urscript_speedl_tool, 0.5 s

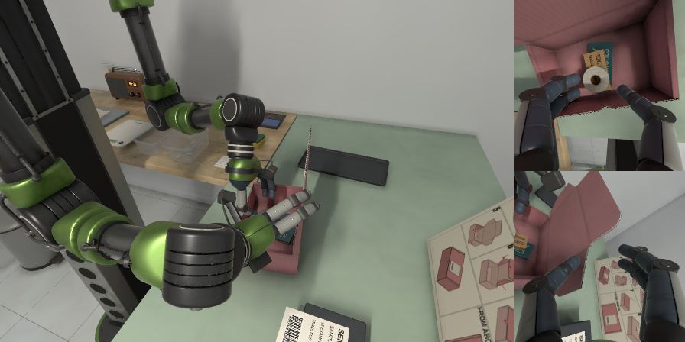R 55 350 347, 72 18 67, 47 -83 -28, 55, tips 0 -37 146, 12 36 147, -12 35 147. L -10 478 507, 30 95 2, -52 18 -84, 52, tips 0 34 145, 12 -35 146, -12 -35 146. Base. Camera 588, -3 59 80, 100 4 0

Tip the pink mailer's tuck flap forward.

speedl(in_tool([0.001, 0.001, 0.003, 0.00, 0.01, 0.01]), a=5) # right
rq_move(143) # right
set_thumb([0.000, 0.000, 0.000]) # right
set_index([0.000, 0.000, 0.000]) # right
set_middle([0.000, 0.000, 0.000]) # right
speedl(in_tool([0.023, 0.043, -0.038, 0.41, 0.82, 1.39]), a=5) # left
rq_move(143) # left
set_thumb([0.000, 0.008, 0.001]) # left
set_index([0.000, -0.004, 0.001]) # left
set_middle([0.000, -0.002, 0.001]) # left
set_base([0.000, 0.000, 0.000])
